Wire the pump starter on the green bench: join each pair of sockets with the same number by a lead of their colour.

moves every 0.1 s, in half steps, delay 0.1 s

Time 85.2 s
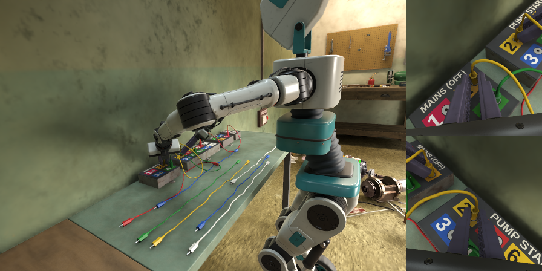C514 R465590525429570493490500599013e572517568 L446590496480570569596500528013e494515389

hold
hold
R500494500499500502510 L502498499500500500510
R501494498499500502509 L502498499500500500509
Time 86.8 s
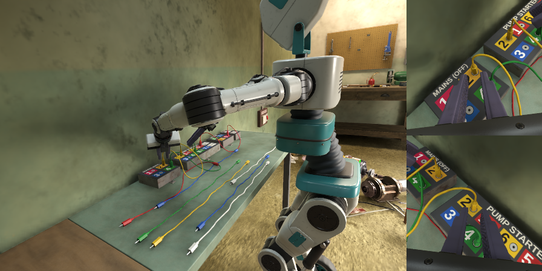C514 R478573526431572494492500600022e579507577 L450574484481574565597503525022e500509377

R520448501495510488500e504450501 L505450474479510503500e498472499
R515456500493514486500 L499462473472512505500e492476514
R514468493496516484500 L493480465467514506500
R517482490496516482500 L488498453467514506500
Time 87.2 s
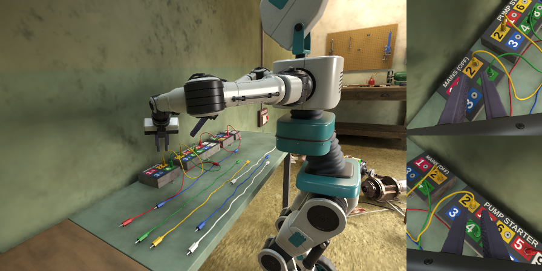C514 R481565526437578498502504600022e579498576 L449567478483584551598510516022e499504379

R518492488496514484500 L486512444468514504500
R520498487496514484500 L484522438468514504500
R523502485494516484500 L483526433467514506500
R525504486494516484500 L483528431467514506500
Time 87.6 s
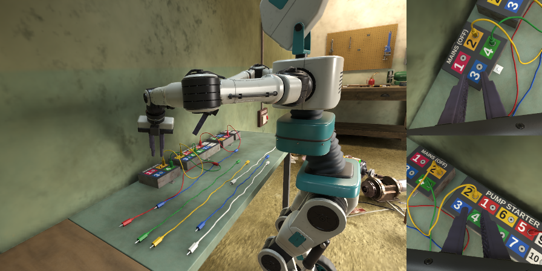C514 R486564523447585502514507599022e576495572 L446571464485594531599515502022e498502381

R525504486496514484500 L483526431467512506500
R524502488496514484500 L481526433467512506500
R523502485496516484500 L481526433467514506500e495494509
R523502485496516484500 L481526431467514506500e495492509
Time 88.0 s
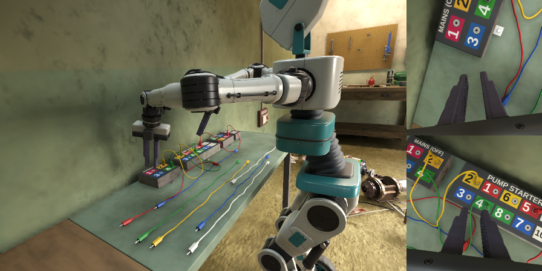C514 R491565520458591504526508596022e573494569 L442577448483598509598518488022e497502382

R525502484494514484500 L481524431467514506500
R525502486494514484500 L481522433467514506500
R523504485496516484500 L483522433467514506500
R523506483496516484500 L481522431467514506500
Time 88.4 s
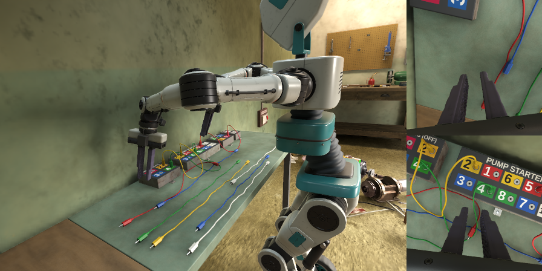C514 R497565516470595505539507592022e570493565 L438582433479597486595517472022e497502383

R525512484496516484500 L481522431467512508500
R527520484494514484500 L481522433467512508500
R525526486494514484500 L480520435469514506500
R523530485496516484500 L480520435467514506500
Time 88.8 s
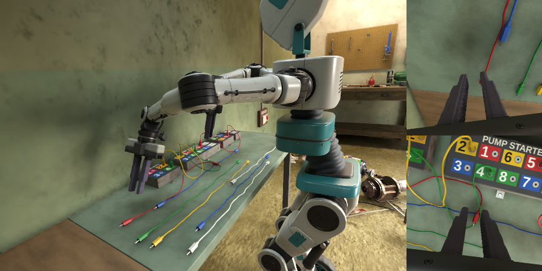C514 R502569513483598504550506587022e568495562 L434587418472589465590513459022e496503384

R523536485496516484500 L483516441467514506500
R520544489496514484500 L484512452467514506500
R515552492495514486500 L488508466472512505500e490498522
R507558496495512488500 L494508478474510503500e490498522
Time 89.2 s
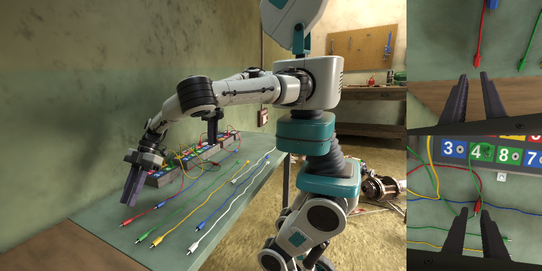C514 R507579510495600502560502580022e565501559 L431590407464578448585504448022e495504387

R505558497496508491500 L494506490480508505500
R502550499497506495500 L499510496487506503500
R502540499499504498500 L501510498494502500500
R500528500 L500508500
